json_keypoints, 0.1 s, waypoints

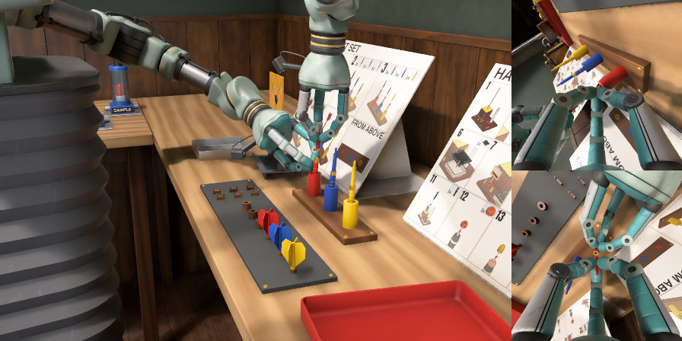R 600 -39 914, -1 9 -100, 100 6 -1, 2, tips 0 -8 146, 8 4 146, -8 4 147. L 595 -16 854, 19 -91 -37, -7 37 -93, 0, tips 0 8 146, 7 -3 147, -7 -3 146. Base. Camera 82 -823 1164, 42 85 -32, 89 -45 -1
{"right": {"points": [601.8, -50.0, 1033.0, 589.4, -39.6, 913.6, 611.0, -38.2, 913.5], "thumb": [0.0, -8.5, 146.4], "index": [8.0, 4.4, 146.1], "middle": [-7.9, 3.9, 146.6]}, "left": {"points": [572.4, 93.3, 898.9, 594.1, -12.0, 844.7, 595.5, -19.3, 863.2], "thumb": [0.0, 8.0, 146.0], "index": [7.2, -3.0, 146.5], "middle": [-6.6, -3.4, 146.3]}, "base": [0.0, 0.0, 0.000]}

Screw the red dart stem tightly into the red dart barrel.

{"right": {"points": [600.7, -50.3, 1024.9, 589.0, -40.5, 905.5, 608.6, -36.8, 905.5], "thumb": [0.0, -1.1, 142.9], "index": [-0.2, -0.7, 141.9], "middle": [1.6, -2.1, 141.2]}, "left": {"points": [573.5, 92.7, 898.5, 594.0, -12.7, 844.2, 595.4, -20.1, 862.7], "thumb": [0.0, 3.3, 144.7], "index": [2.3, -1.3, 144.4], "middle": [-2.6, -1.9, 144.3]}, "base": [0.1, -0.2, -0.001]}
